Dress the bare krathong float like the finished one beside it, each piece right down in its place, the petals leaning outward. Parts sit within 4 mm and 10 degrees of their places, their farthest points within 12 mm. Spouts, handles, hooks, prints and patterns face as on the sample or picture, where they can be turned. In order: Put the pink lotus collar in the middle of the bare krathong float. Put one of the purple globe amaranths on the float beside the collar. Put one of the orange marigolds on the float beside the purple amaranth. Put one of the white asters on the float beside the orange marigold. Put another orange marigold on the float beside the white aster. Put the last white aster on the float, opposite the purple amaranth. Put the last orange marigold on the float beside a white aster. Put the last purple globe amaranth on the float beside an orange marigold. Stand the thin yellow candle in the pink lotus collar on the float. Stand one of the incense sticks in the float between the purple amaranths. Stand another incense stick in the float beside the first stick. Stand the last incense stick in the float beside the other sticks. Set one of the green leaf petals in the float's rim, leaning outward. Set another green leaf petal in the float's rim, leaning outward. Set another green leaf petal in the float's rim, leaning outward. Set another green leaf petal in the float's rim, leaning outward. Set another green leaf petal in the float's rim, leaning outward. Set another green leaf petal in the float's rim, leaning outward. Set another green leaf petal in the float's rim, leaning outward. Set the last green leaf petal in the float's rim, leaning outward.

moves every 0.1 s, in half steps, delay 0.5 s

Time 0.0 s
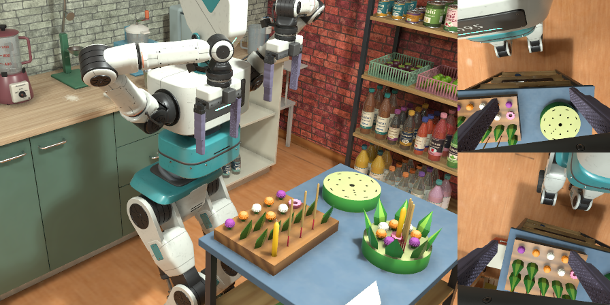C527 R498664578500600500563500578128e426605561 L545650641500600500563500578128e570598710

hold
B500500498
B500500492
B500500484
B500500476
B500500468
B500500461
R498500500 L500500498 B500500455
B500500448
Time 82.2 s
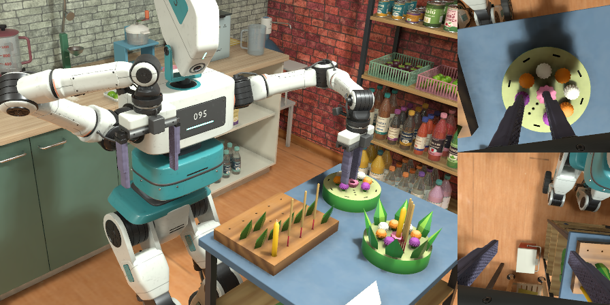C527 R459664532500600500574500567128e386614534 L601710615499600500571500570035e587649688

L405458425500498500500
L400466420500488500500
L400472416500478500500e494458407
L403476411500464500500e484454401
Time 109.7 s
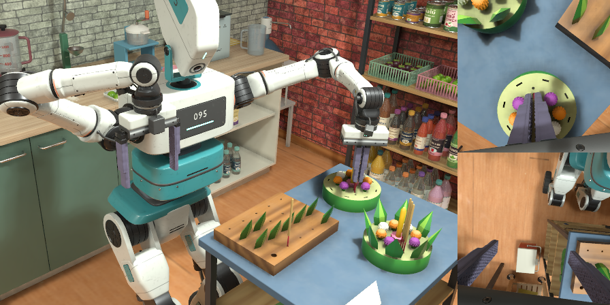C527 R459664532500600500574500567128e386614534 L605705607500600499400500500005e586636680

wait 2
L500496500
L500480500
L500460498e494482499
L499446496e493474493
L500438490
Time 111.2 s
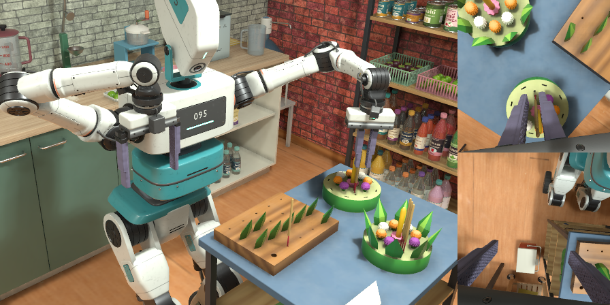C527 R459664532500600500574500567128e386614534 L604685591499600499400499500020e583626664

L409480404500428498500
L399482414500438498500
L390488428500460500500
L384496442500482500500
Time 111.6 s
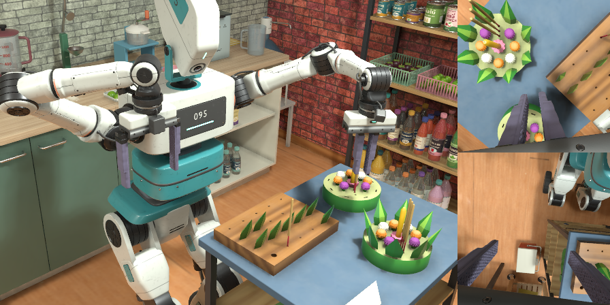C527 R459664532500600500574500567128e386614534 L592678565499600500406499467020e574620638

L392506458
L407516476498500500500
L441522489
L471524498
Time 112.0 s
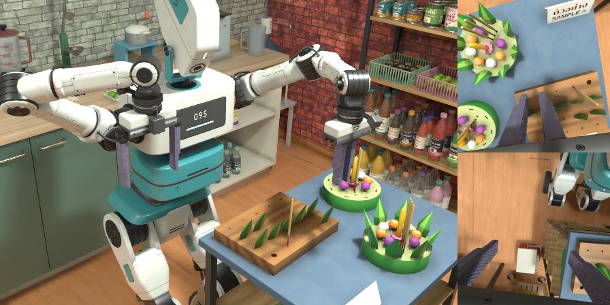C527 R459664532500600500574500567128e386614534 L573674548500600500428500431020e560618619

L490516500
hold
hold
L500510498
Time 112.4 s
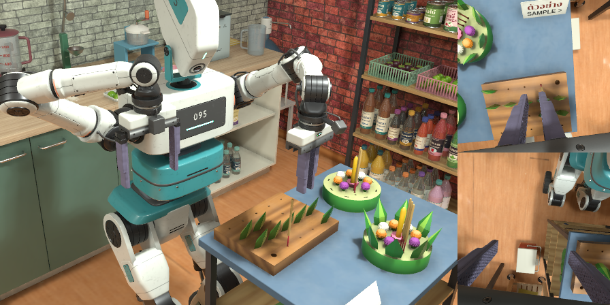C527 R459664532500600500574500567128e386614534 L550677540501600500431501428020e554617614

L500524498e502502498
L500544500e506506499
L500560500
L502572500
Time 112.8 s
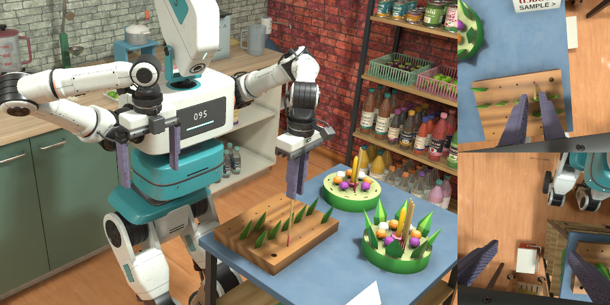C527 R459664532500600500574500567128e386614534 L549679540500600500431500428020e554617615

L502576500
L500572500
L500566500
L500548502
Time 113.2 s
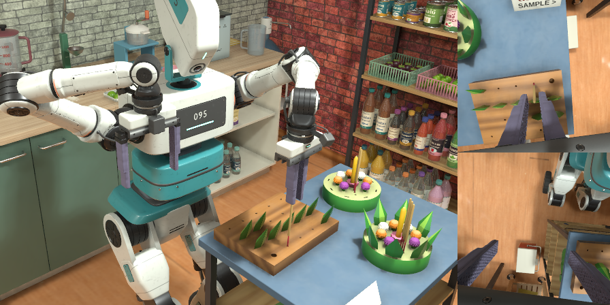C527 R459664532500600500574500567128e386614534 L548686540500600500431500428020e556619614

L500530502
L500514500
hold
hold
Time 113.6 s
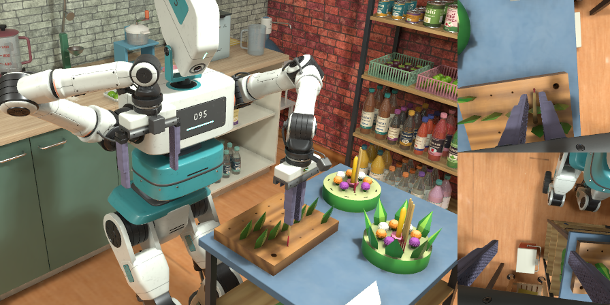C527 R459664532500600500574500567128e386614534 L549704540500600500431500428020e559625613

L500498500500500500480
hold
hold
hold
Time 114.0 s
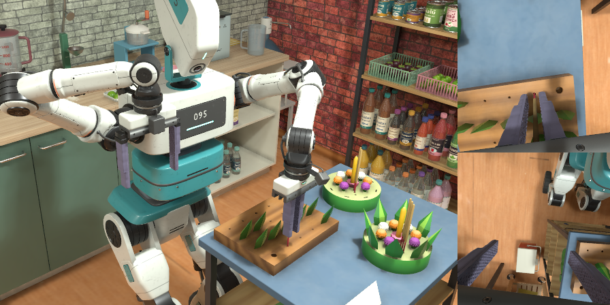C527 R459664532500600500574500567128e386614534 L549708540500600500431500428020e560627613

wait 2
L500498500
L500484500
L500466500
L500450500
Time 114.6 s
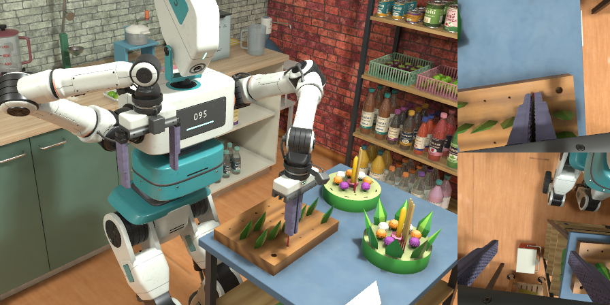C527 R459664532500600500574500567128e386614534 L549708540500600500431500428005e560627613

L503442504
L516440519500504500500
L535446540500508500500
L556458564500520500500
L574470583500532500500e551480584
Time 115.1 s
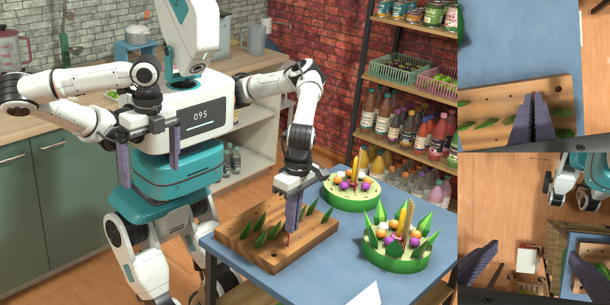C527 R459664532500600500574500567128e386614534 L549703540500600500431500428005e559624614

L580480592502540500500e553488593
L582486594502546500500e551502594
L582492594500548500500e547512595
L582496594500546500500e541518594
